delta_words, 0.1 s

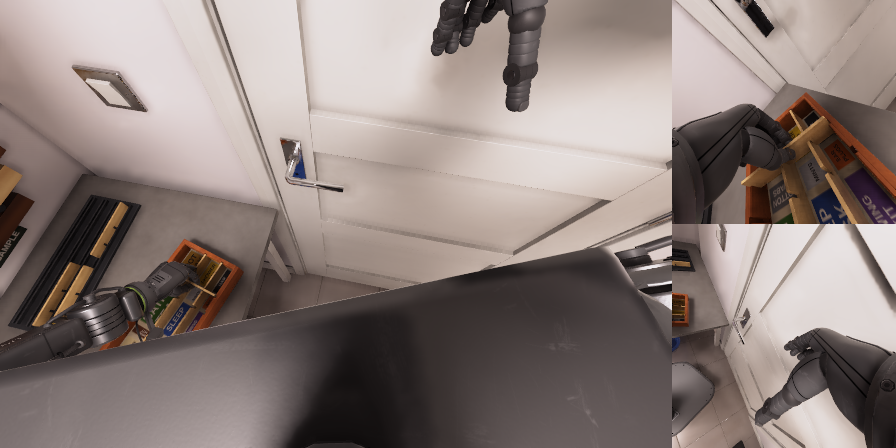R 109 158 206, 7 97 -24, -29 25 93, 81, tips 13 -10 103, 18 89 104, 3 90 105, -11 90 102, -24 88 86. L -332 674 149, 4 99 10, -44 11 -89, 0, tips 13 -34 104, 19 -44 105, 5 -45 105, -9 -36 47, -18 -35 43. Base. Head -12 66. Camera 728, 0 91 41, 100 0 0

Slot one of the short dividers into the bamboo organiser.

L down 8 tipaway 0 open 1t504471483i497518491m499515491r500500500l500500500 B500500500 E500500
